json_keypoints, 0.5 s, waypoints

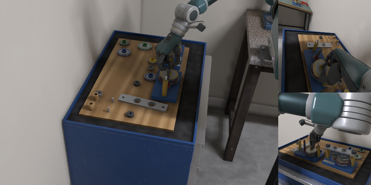R 421 -146 79, -14 14 -98, 70 71 0, 16, tips 18 25 107, 17 69 108, 6 44 72, -10 41 63, -22 39 57. Base. Camera 334 950 831, 14 -77 -62, -98 -21 3
{"arm": {"points": [438.7, -162.3, 197.0, 408.9, -158.9, 79.5, 434.0, -133.2, 79.3], "thumb": [17.5, 25.3, 106.6], "index": [17.0, 68.6, 108.3], "middle": [6.3, 43.9, 71.5], "ring": [-9.8, 40.7, 63.0], "little": [-21.8, 39.4, 56.5]}, "base": [0.0, 0.0, 0.000]}

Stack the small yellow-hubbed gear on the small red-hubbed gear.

{"arm": {"points": [481.6, -221.4, 243.9, 451.6, -222.7, 126.3, 471.8, -192.6, 126.4], "thumb": [17.4, 24.9, 106.6], "index": [17.0, 68.9, 108.3], "middle": [6.3, 44.0, 74.4], "ring": [-9.9, 40.7, 65.4], "little": [-21.5, 39.5, 58.9]}, "base": [0.0, -0.1, 0.000]}
